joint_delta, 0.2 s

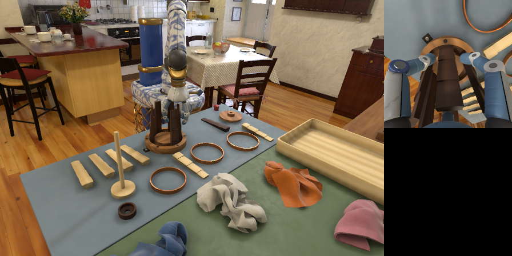R joints 31 22 -5 106 5 50 25, 431 -251 117, 5 1 -100, 43 -90 1, 61, tips 0 -32 147, 28 16 147, -44 25 148. Torso joints 483. Base. Camera 1162 -840 598, -65 59 -49, 66 75 4

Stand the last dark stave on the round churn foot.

R500500500500500500500504t500500500i500500500m494504499 B500500500
